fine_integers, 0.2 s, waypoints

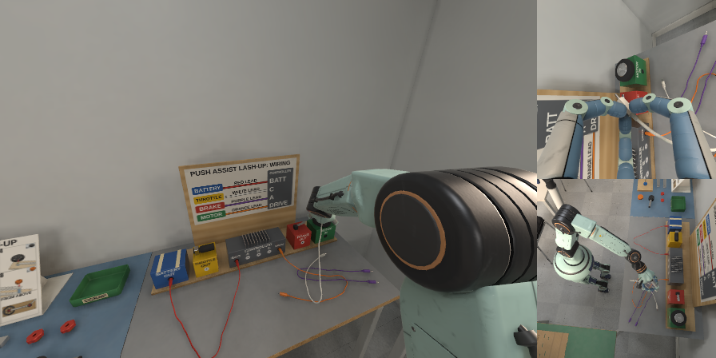R 573 -243 317, 57 -52 -64, -46 44 -77, 8, tips 0 -9 130, 13 5 133, -12 5 133. Base. Head -19 23. Camera 61 179 739, 87 -30 -39, -33 -94 0
57253,-24275,31651,-10137,23555,-11012,780,0,-856,13003,1272,527,13291,-1239,503,13295,0,0,0,-3373,4040

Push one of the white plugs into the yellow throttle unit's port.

57653,-18737,33376,-11097,22719,-11095,0,0,-949,13097,-126,329,12392,152,284,12392,15,-2,0,-3389,4016
